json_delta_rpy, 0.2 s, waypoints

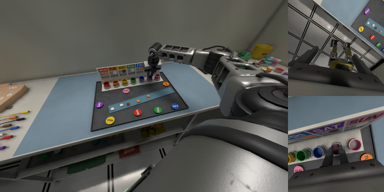R 555 -438 68, 32 -12 -94, -36 -93 0, 19. L 305 154 373, 0 0 -100, 0 -100 0, 110. Base. Head -37 46. Camera 105 -48 461, 56 -42 -72, -60 -80 0

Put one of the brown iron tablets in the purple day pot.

{"right": {"position": {"x": -0.8, "y": 0.6, "z": -3.0}, "rotation": {"roll": 0.0, "pitch": 0.0, "yaw": -0.1}, "grip": 0.15}, "left": {"position": {"x": -0.1, "y": 0.0, "z": 0.1}}, "base": {"forward": -0.3, "left": 0.1, "turn_left": 0.0}, "head": {"pan": 0.1, "tilt": -0.1}}
